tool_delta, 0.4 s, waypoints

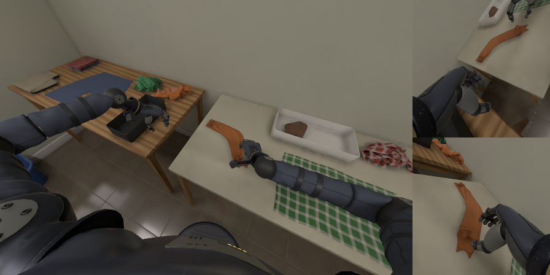R 181 583 355, 0 97 26, -2 -26 97, 50, tips 15 14 125, 21 79 125, 4 79 125, -13 79 122, -28 81 110. L -228 496 456, 1 100 -1, -84 0 -54, 50, tips 15 -14 125, 21 -79 125, 4 -79 125, -13 -80 122, -27 -82 109. Base. Head 12 52. Camera 1471, 0 79 62, 100 0 0

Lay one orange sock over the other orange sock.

R468496499500498507501t500500500i500500500m500500500r500500500l500500500 L503454500500499508500t500500500i500500500m500500500r500500500l500500500 B491500532 E499500
